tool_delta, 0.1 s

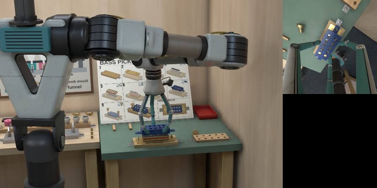R 37 588 1585, 1 100 1, 12 1 -99, 63, tips 0 -42 199, 30 19 200, -31 19 200. Base. Camera 653, -1 27 96, 100 3 0

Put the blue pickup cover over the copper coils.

R500500504500500500485t500514498i494491499m508489498 B500500500
